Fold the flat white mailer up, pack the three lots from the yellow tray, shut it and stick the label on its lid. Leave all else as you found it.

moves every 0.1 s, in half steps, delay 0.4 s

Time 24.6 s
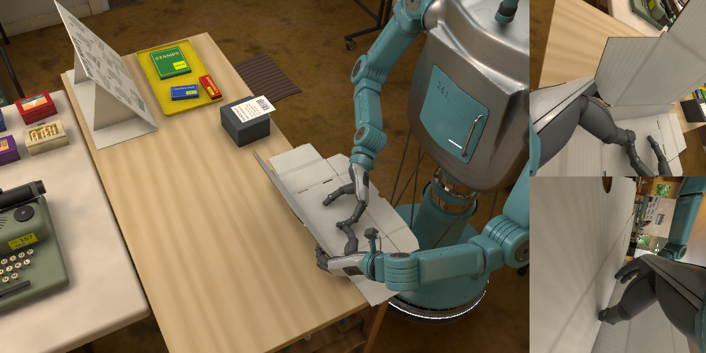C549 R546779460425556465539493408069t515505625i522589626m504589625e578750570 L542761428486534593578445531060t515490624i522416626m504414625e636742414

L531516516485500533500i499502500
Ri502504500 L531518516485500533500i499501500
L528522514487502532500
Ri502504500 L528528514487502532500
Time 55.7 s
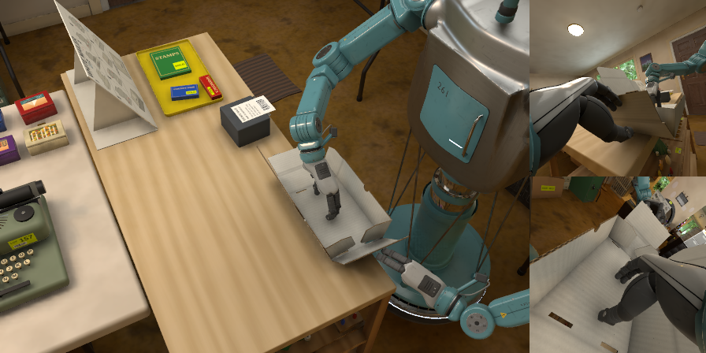C549 R540779469500600499541499409071t515504624i522589625m504590625e548731558 L574761414459555573572569489047t515484624i521422625m504422625e667714384

Rm500497500 L472490526481526521500
L470492529483524521500
Rt499504499 L470494531483524521500i501500500
L469496535481524523500
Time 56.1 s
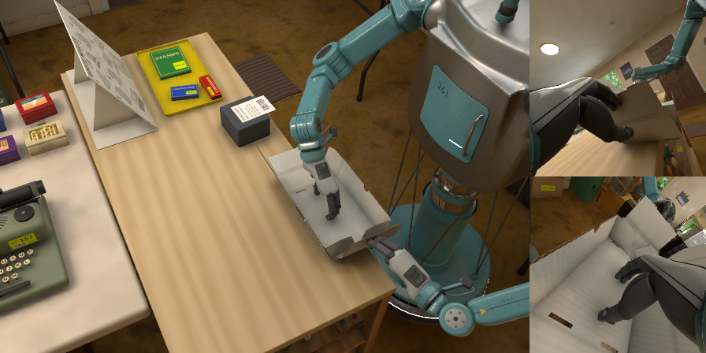C549 R540779469500600499541499409070t515504625i522589625m504590626e548731558 L568759418463559572556576467047t515484624i521421626m504422625e658716385

L472500543486516516500i500501499
Rm501496501 L475506550493506505500
L480510545492500499500
L485512535487500494500
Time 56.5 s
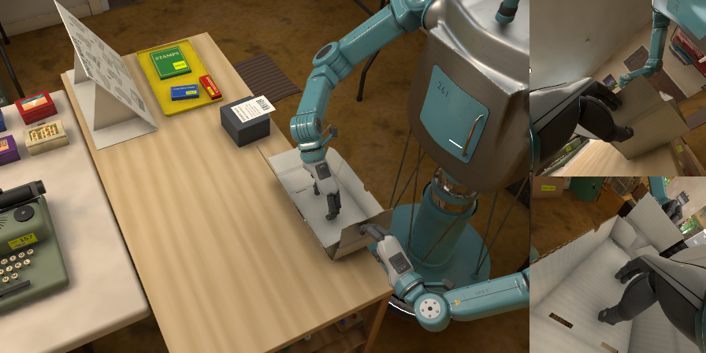C549 R540779469500600499541499409070t515504624i522589625m504590625e548731558 L562757424466563570535578448047t515484624i522421626m504422625e648717386

Rt500503501 L489510522480500489500
L494510515471500484500
L496510511467500483500
L495514509467500483500
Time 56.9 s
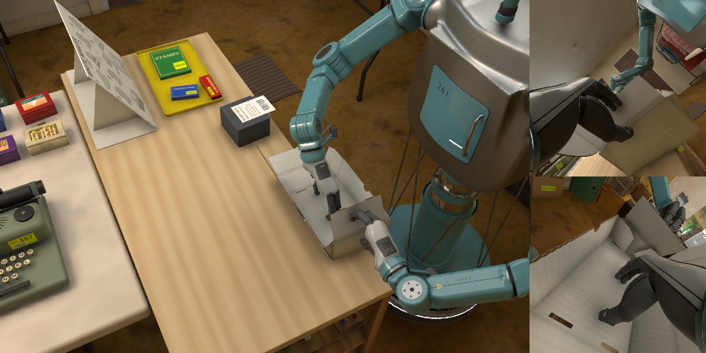C549 R540779469500600499541499409070t515505624i522589625m504590625e548731558 L557758433467566567529575440046t515484624i521423625m504422625e642719388

L495512507476500487500
Rm501496500 Lm501503500
L500502498504500501500
Rt500502500m502496500 L503500493520500509500
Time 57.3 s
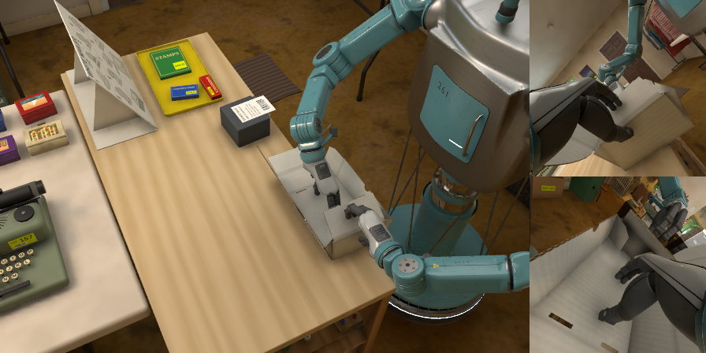C549 R540779469500600499541499409070t515505624i522589625m504589625e548731558 L556760436474580554535560428048t515484624i521422625m504421625e640713385

L505496491528500514500m500504500
L503494492531500516500
L503490490530500514500
Rm500498501 L504486485528500514500
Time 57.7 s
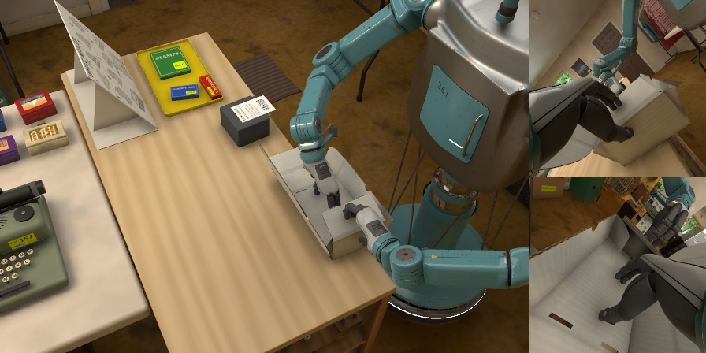C549 R540779469500600499541499409069t515505625i522589625m504589625e548731558 L556761436476584548537554424048t515484624i521422625m505421625e639710384

L509470476520500509500m500499500
Rt501501500 L515452465m500498500
L514458472
Rm500499501 L506482487i500500501
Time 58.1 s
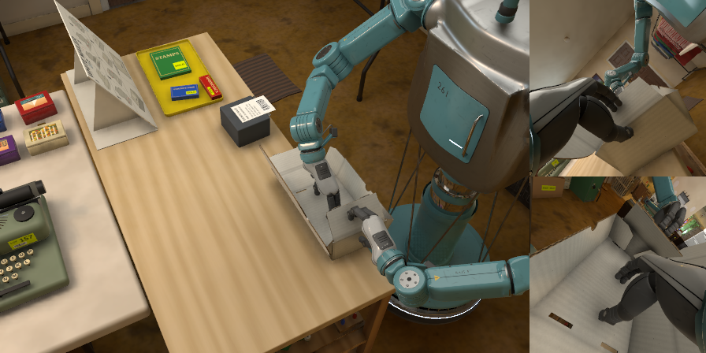C549 R540779469500600499541499409069t515505624i522589625m505588625e548731558 L557758435468569565531572438046t515484624i521422625m505425625e641717387

hold
hold
Lm499499500
Rt501505500i500496500m499495500 L501494494t500504500i500497499m500496500
